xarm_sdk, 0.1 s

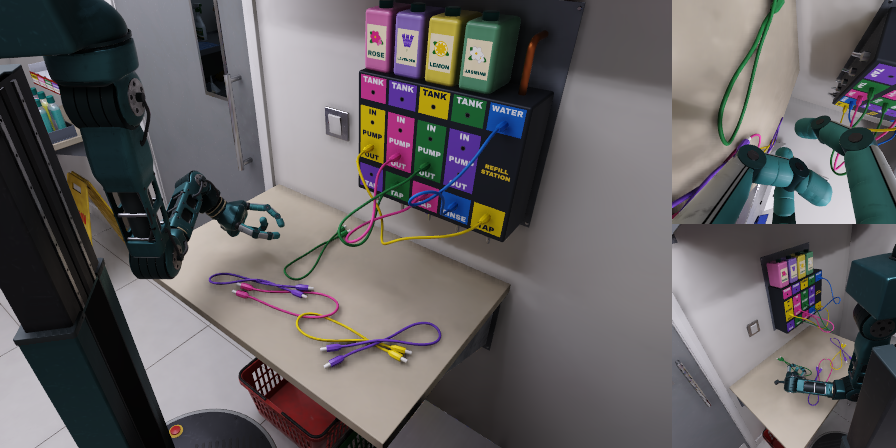R 332 221 1000, 90 -32 -29, 16 -37 91, 31, tips 0 30 106, 18 10 153, -18 11 152. Base. Camera 338 -815 1713, 12 82 -56, 99 -16 -2
arm.set_servo_cartesian([331.9, 221.0, 1000.3, 107.7, -16.5, 65.2])
arm.set_gripper_position(179)
arm.move_thumb(0.0, 29.6, 106.3)
arm.move_index(18.2, 10.5, 152.5)
arm.move_middle(-18.3, 10.6, 152.3)
base.move(0.0, 0.0, 0.0)

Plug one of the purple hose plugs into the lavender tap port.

arm.set_servo_cartesian([357.5, 187.5, 981.7, 119.0, -8.8, 64.3])
arm.set_gripper_position(180)
arm.move_thumb(0.0, 29.4, 105.6)
arm.move_index(18.0, 10.2, 152.3)
arm.move_middle(-18.5, 10.4, 152.3)
base.move(0.1, 0.0, 0.0)
